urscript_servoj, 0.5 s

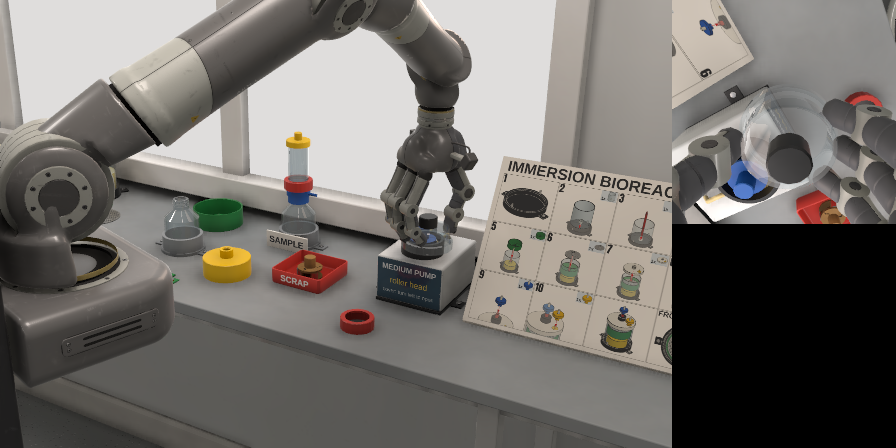R joints 20 55 40 75 -56 74 -164, 725 33 176, 0 0 -100, -98 22 0, 68, tips 0 -43 177, 30 37 177, 0 48 179, -30 37 178. Torso joints 821. Camera -327 -911 725, 62 70 -36, 75 -66 1
servoj([0.3524, 0.9579, 0.6895, 1.3055, -0.9799, 1.2909, -2.8710])
rq_move(141)
set_thumb([0.000, -0.043, 0.177])
set_index([0.030, 0.037, 0.177])
set_middle([0.000, 0.048, 0.179])
set_ring([-0.030, 0.037, 0.178])
set_torso([0.821])

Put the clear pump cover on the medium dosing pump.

servoj([0.1489, 1.1075, 0.6388, 0.9635, -1.0245, 1.4562, -2.9623])
rq_move(166)
set_thumb([0.000, -0.022, 0.173])
set_index([0.030, 0.025, 0.175])
set_middle([0.000, 0.033, 0.178])
set_ring([-0.030, 0.025, 0.175])
